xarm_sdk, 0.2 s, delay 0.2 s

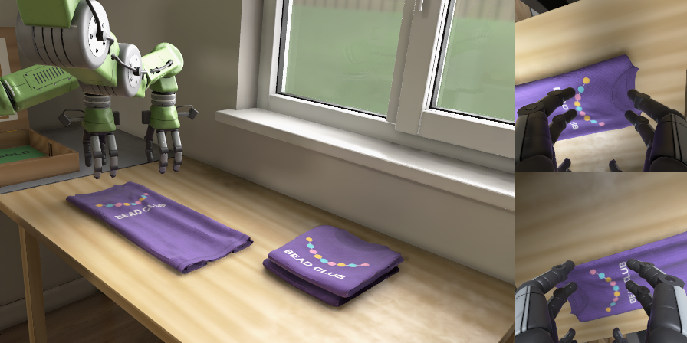R 510 102 106, 0 0 -100, -30 -95 0, 75, tips 18 -46 147, 18 45 147, -18 46 147, -18 -46 146. L 369 166 104, 0 -1 -100, 30 95 -1, 75, tips 18 45 147, 18 -46 146, -18 -46 147, -18 46 147. Base. Camera -244 -883 513, 71 62 -32, 67 -74 7
right.set_servo_cartesian([510.1, 102.4, 106.3, 179.9, 0.0, -17.5])
right.set_gripper_position(507)
right.move_thumb(18.3, -45.8, 146.7)
right.move_index(18.4, 45.5, 146.7)
right.move_middle(-18.4, 45.8, 146.6)
right.move_ring(-18.4, -45.5, 146.4)
left.set_servo_cartesian([368.9, 166.1, 103.7, -179.5, 0.0, 162.7])
left.set_gripper_position(506)
left.move_thumb(18.2, 45.5, 146.7)
left.move_index(18.4, -45.5, 146.3)
left.move_middle(-18.4, -45.8, 146.6)
left.move_ring(-18.4, 45.7, 146.6)
base.move(0.0, 0.0, 0.0)

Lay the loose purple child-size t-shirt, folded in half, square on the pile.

right.set_servo_cartesian([509.7, 98.9, 106.8, 180.2, 0.1, -17.5])
right.set_gripper_position(511)
right.move_index(18.4, 45.8, 146.7)
right.move_middle(-18.4, 46.2, 146.6)
right.move_ring(-18.4, -46.0, 146.3)
left.set_servo_cartesian([368.4, 162.1, 104.3, -179.7, 0.0, 162.7])
left.set_gripper_position(510)
left.move_thumb(18.2, 45.7, 146.7)
left.move_index(18.4, -46.0, 146.2)
left.move_middle(-18.4, -46.1, 146.6)
left.move_ring(-18.4, 46.1, 146.6)
base.move(0.3, -72.3, 4.9)
